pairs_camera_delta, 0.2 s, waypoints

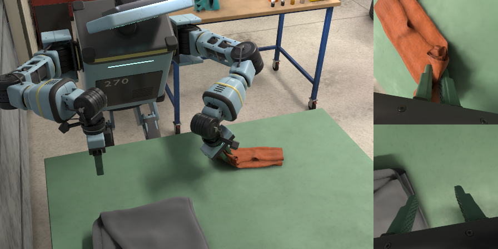R -262 119 1415, 2 86 51, -24 -49 84, 61. L 141 109 1644, 41 51 76, -67 73 -13, 12. Base. Camera 1091, 0 -81 -59

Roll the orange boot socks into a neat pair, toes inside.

R: position x=+0 y=+0 z=+0 | L: position x=+1 y=-1 z=+0 rotation rx=-1.5 ry=+1.3 rz=+3.3 grip=-3 | base forward=+0 left=+0 turn_left=+0.0
